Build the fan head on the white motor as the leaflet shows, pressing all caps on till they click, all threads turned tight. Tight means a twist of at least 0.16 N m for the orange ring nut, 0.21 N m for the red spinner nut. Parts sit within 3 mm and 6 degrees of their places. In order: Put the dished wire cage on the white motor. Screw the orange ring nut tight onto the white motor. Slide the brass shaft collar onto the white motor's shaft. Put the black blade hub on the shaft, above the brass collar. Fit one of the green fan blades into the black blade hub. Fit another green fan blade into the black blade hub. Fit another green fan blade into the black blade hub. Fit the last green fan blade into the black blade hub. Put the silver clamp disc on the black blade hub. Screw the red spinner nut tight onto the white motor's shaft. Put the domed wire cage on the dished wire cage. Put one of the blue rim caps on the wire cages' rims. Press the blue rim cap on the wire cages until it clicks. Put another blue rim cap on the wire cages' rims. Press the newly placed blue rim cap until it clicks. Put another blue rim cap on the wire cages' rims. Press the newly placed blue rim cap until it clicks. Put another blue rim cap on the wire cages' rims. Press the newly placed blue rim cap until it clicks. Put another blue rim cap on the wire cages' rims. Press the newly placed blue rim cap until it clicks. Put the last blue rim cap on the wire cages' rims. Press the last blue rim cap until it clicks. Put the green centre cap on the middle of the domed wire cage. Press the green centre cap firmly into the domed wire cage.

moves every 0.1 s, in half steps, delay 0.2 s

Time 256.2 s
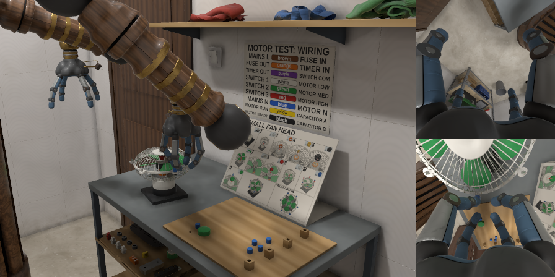C516 R477616567500600501596501471041t500470678i530500678m500530679r470500679e510558468 L357578661500600500577500436195t500610679i610500679m500390679r390500679e424518583

R502520497
R504520498t500496503
R504520498t500495503
Rt500494504
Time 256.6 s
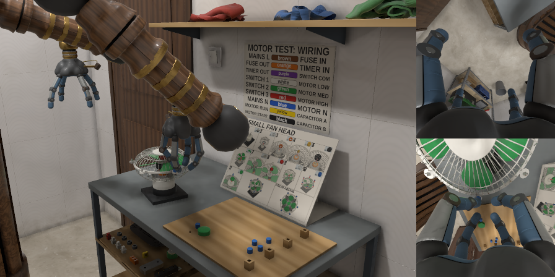C516 R476617567498600501596502471039t500473676i531500678m500531679r470500679e509558467 L357578661500600500577500436195t500610679i610500679m500390679r390500679e424518583

Rt500493504
Rt500492505
Rt500491505
Rt500491505
R502516497t500490506e502494508
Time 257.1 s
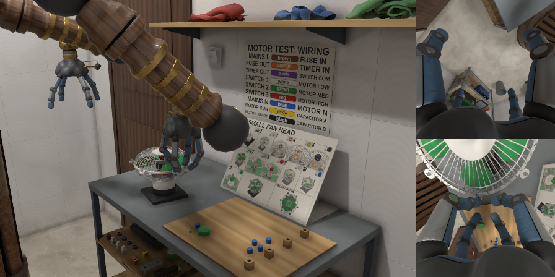C516 R476617567497600502596503471039t500472677i531500678m500531679r470500679e509559467 L357578661500600500577500436195t500610679i610500679m500390679r390500679e424518583

R502512497
R502504497t500490506
R501496496t500490505
R504490491498494496500
R511486483498486496500
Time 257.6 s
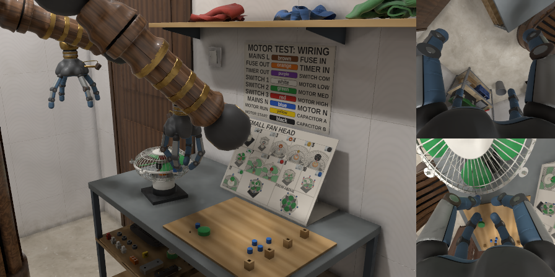C516 R477616567498600501596502471042t500470679i531500678m500531679r470500679e510558467 L357578661500600500577500436195t500610679i610500679m500390679r390500679e424518582

R530486469499476497500t500498500e529478478
R548490453501464498500t500505497e539472456
R565498438500450500500t500507496e545466436
R577508428500440500500t500506497e546458427
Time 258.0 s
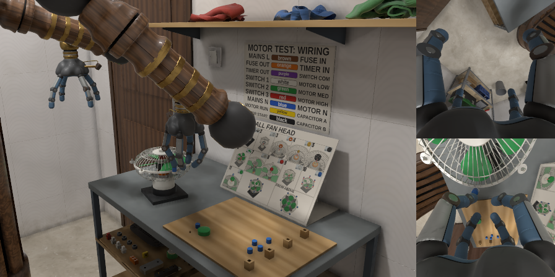C516 R481614564500600500598500481050t500461683i531500678m500531679r470500679e514555464 L357578661500600500577500436195t500610679i610500679m500390679r390500679e424518583

R585518422498436499500e544454419
R587526421498436499500e539454420
R585538422499434502500e532456423
R585548422499434502500e524458427
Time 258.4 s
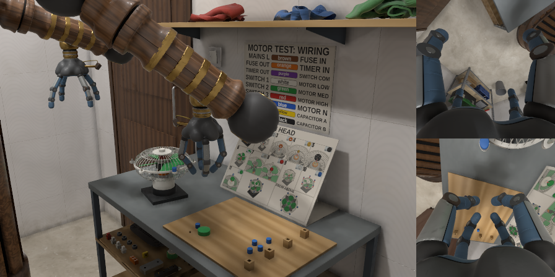C516 R497616549500600501597499524043t500468679i531500678m500531679r470500679e524547448 L357577661500600500577500436195t500610679i610500679m500390679r390500679e424518583

R585552422498434499500e520458434
R585554422498434499500e517458442
R585556422500434500500e514460450
R583554423500434500500e511464455
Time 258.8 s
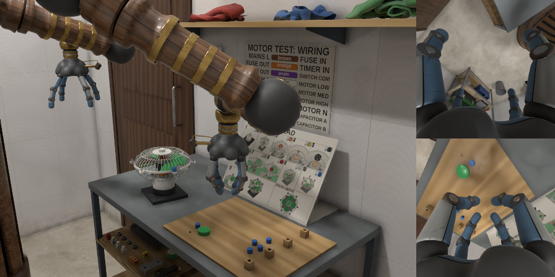C516 R517626533500600500573500568043t500469679i531500678m500531679r470500679e530537430 L357577661500600500577500436195t500610679i610500679m500390679r390500679e424518583

R579550425500438500500e509470465
R573546433500442500500e508474474
R560538446501452498500e506480484
R542528458499466497500
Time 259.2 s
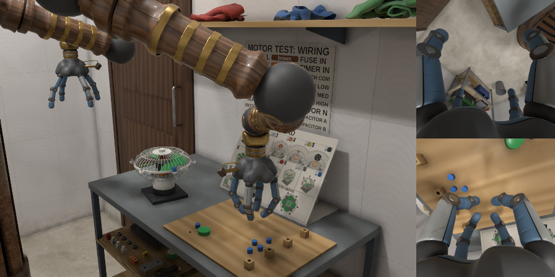C516 R535638516499600500532500595043t500469679i531500678m500531679r470500679e532529419 L357577661500600500577500436195t500610679i610500679m500390679r390500679e424518583

R524514475499480497500
R509506489500490500500
R502500497500496500500
hold
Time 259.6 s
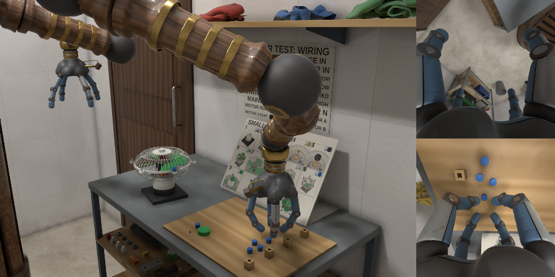C516 R546645507500600500505500600043t500469679i531500678m500531679r470500679e533526415 L357577661500600500577500436195t500610679i610500679m500390679r390500679e424518583

hold
R496502499
R496506499
R496512499
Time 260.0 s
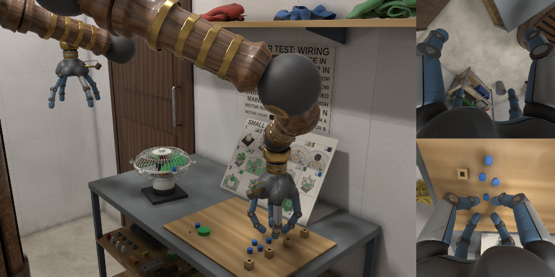C516 R547646507500600500503500600043t500469679i531500678m500531679r470500679e533526415 L357577661500600500577500436195t500610679i610500679m500390679r390500679e424518583

R494516501
R494518501
R497518501
R498514499
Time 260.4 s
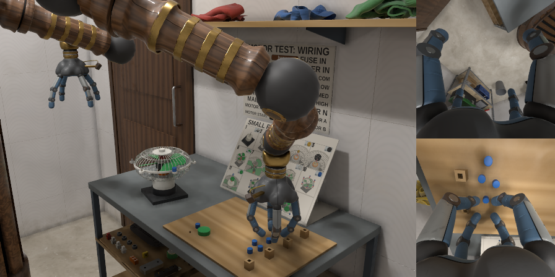C516 R546649507500600500503500600043t500469679i531500678m500531679r470500679e532527416 L357577661500600500577500436195t500610679i610500679m500390679r390500679e424518583

R497508501
hold
hold
hold
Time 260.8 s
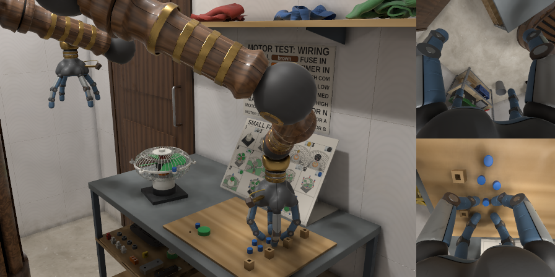C516 R546652507500600500504500600043t500469679i531500678m500531679r470500679e532529417 L357577661500600500577500436195t500610679i610500679m500390679r390500679e424518583

Rt500506500i495500500m500495500r505500500
Rt500512500i490500500m500489500r511500500
Rt500513499i489500500m500488500r512500500
Rt500503499i497500499m500497499r503500499
Rt500504497i493499496m500494496r506500496
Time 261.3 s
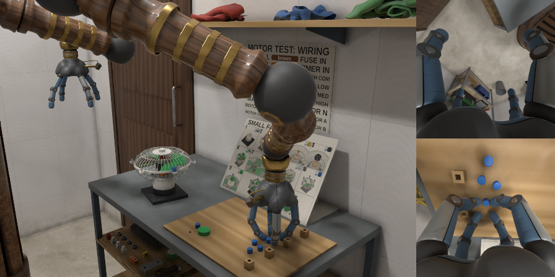C516 R546652507500600500504500600030t500475680i525500679m500525679r475500679e532529417 L357577661500600500577500436195t500610679i610500679m500390679r390500679e424518582

Rt500504497i493498496m500495496r505500496
hold
Ri496498498m500497499
Ri497497499r501500500
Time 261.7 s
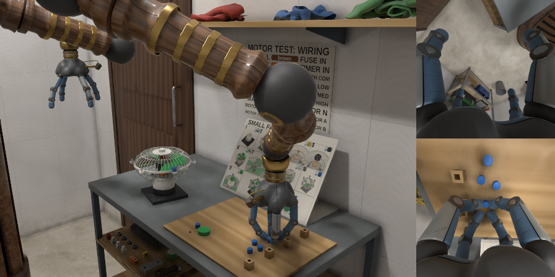C516 R546652507500600500503500600020t500478678i521502677m500517676r483500676e532529417 L357577661500600500577500436195t500610679i610500679m500390679r390500679e424518583

hold
Ri496496498
R498496499
R498492499
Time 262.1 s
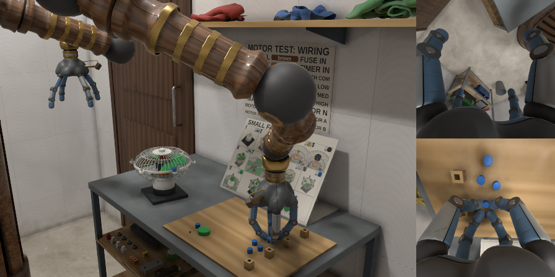C516 R546652507500600500503500600018t500479678i521502678m500516675r484500675e532529417 L357577661500600500577500436195t500610679i610500679m500390679r390500679e424518583

R497480501
R493462503
R488442514500504500500e516472506
R481424528500508500500t500504498i496495498
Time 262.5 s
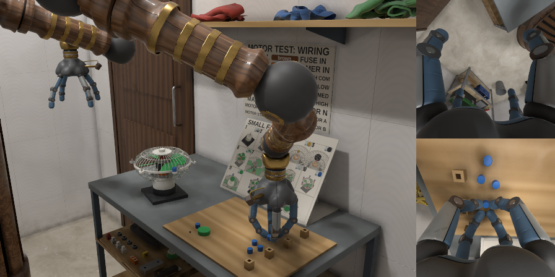C516 R546649507500600500503500600018t500479678i521502677m500516675r484500675e532529416 L357577661500600500577500436195t500610679i610500679m500390679r390500679e424518583

R465410549500512500500
R452404569498518499500
R442406587497522501500e522480568
R436410597499524502500e520484585
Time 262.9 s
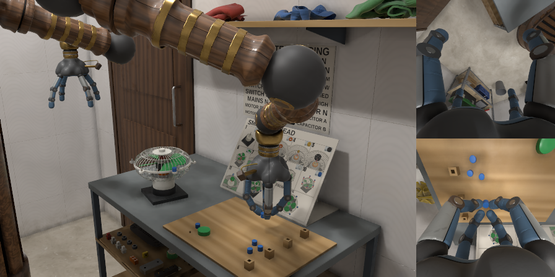C516 R541632515501600501511499599017t500479678i521502677m500516675r484500675e535522417 L357577661500600500577500436195t500610679i610500679m500390679r390500679e424518583

R432422602500526500500e513494593
R430440602500528500500e506504603
R430462602500528500500e499512605
R431480603502526501500e490520609
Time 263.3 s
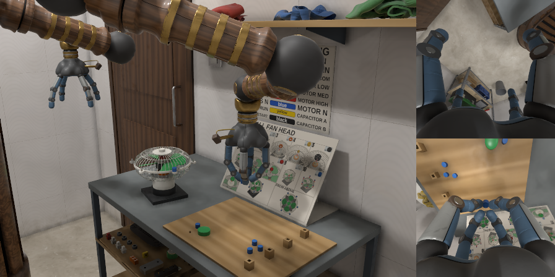C516 R527614536501600500530500596017t500479678i521502677m500516675r484500675e539519432 L357577661500600500577500436195t500610679i610500679m500390679r390500679e424518582

R432492602502526501500e483520611
R431498600500526500500
R431502600500526500500
R431504600503526499500e464520608
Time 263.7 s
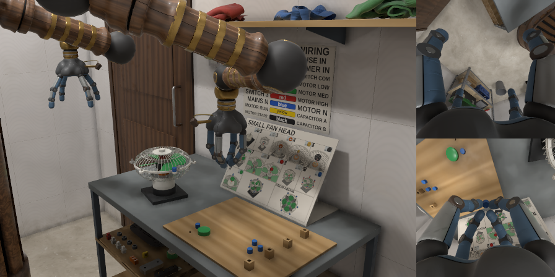C516 R512611558500600500549500587017t500479678i521502677m500516675r484500675e537522455 L357577661500600500577500436195t500610679i610500679m500390679r390500679e424518582

R434504595503524499500e460514603
R438502593503524499500e455512600
R446502582503522499500e457508587
R458502563503516499500
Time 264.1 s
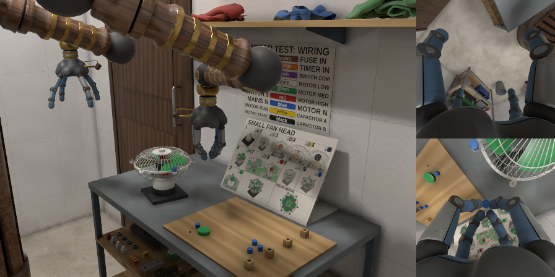C516 R497612580500600499565501576017t500479678i521502677m500516675r484500675e529526478 L357578661500600500577500436195t500610679i610500679m500390679r390500679e424518582

R472500542503510499500
R486500522503506499500
R494500506
R498498499
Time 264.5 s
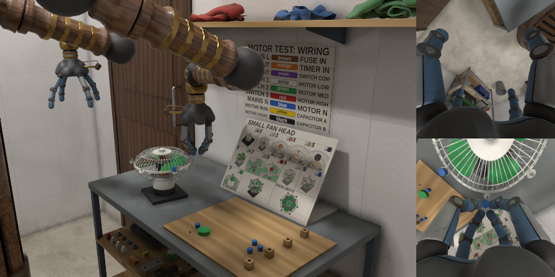C516 R489612592500600499573501568017t500479678i521502677m500516675r484500675e521527493 L357578661500600500577500436195t500610679i610500679m500390679r390500679e424518582

R499498497503500499500
hold
hold
hold
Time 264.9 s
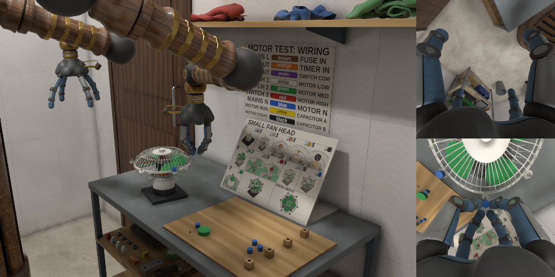C516 R488612593500600500573500568017t500479678i521502677m500516675r484500675e520527494 L357578661500600500577500436195t500610679i610500679m500390679r390500679e424518582

hold
R501498496
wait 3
R499500497
R499502497
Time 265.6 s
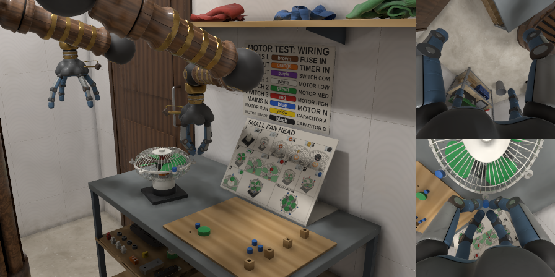C516 R489612593500600500573500568017t500479678i521502677m500516675r484500675e520528494 L357578661500600500577500436195t500610679i610500679m500390679r390500679e424518583

R499506497
R498508496
R498508496
R498508496
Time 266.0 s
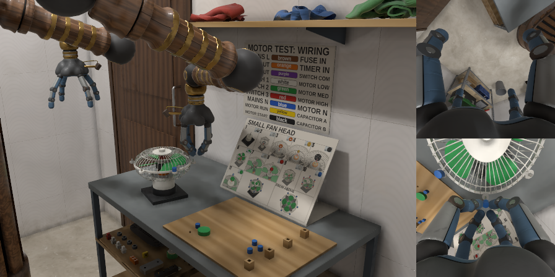C516 R489614593500600500573500568017t500479678i521502677m500516675r484500675e520528493 L357578661500600500577500436195t500610679i610500679m500390679r390500679e424518583

R498508496
R498506499
R498504499
R499504497
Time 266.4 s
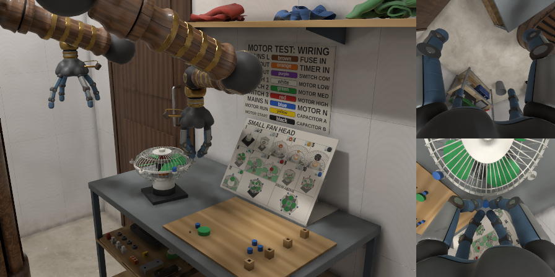C516 R488616592500600500573500568017t500479678i521502677m500516675r484500675e519529493 L357578661500600500577500436195t500610679i610500679m500390679r390500679e424518583

R499504497
R499502497
R499504497
R499506497
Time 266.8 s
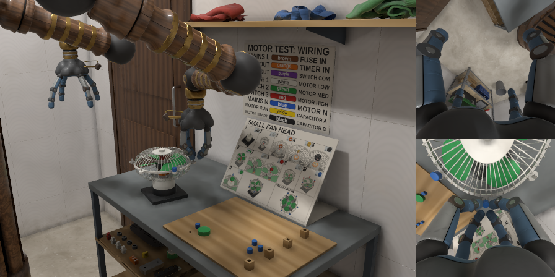C516 R488617593500600500573500568017t500479678i521502677m500516675r484500675e519530493 L357578661500600500577500436195t500610679i610500679m500390679r390500679e424518583

R499506497i497495498
R499506497
R499506497e496496509
R498504499
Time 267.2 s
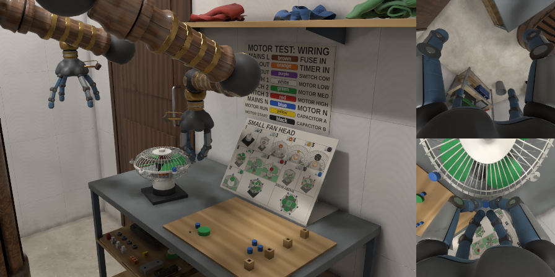C516 R488618593500600500573500568017t500479678i521501677m500516675r484500675e518531493 L357578661500600500577500436195t500610679i610500679m500390679r390500679e424518583

R498502499
R499500497
hold
hold
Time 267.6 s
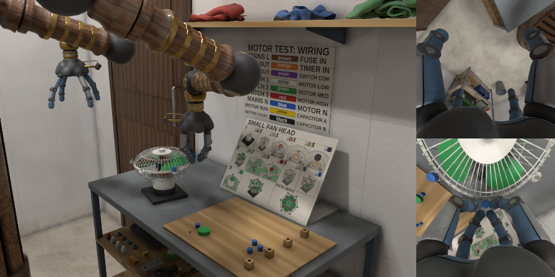C516 R488620593500600500573500568017t500479678i521501677m500516675r484500675e518530494 L357578661500600500577500436195t500610679i610500679m500390679r390500679e424518582

Rt500503499i497497499
R501498498t500501500i499499500
R504498498t500499500i501500500m500501500r499500500
R504498498t500499500i501500500m500502500r498500500
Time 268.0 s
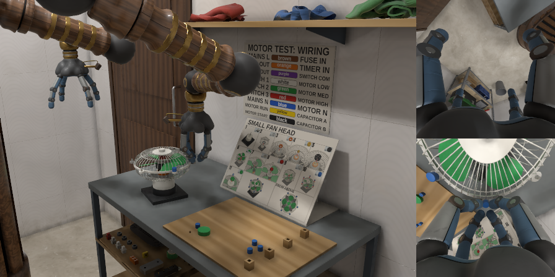C516 R488620593500600500573500568017t500479678i522501677m500516675r484500675e518530494 L357578661500600500577500436195t500610679i610500679m500390679r390500679e424518582

R504498498t500498499i502500499m500503500r497500500
R504496498t500498499i502500499m500503500r497500500
R502492497t500494500i506499500m500508501r492500501
R499486497t500494500i507499501m500510502r490500502
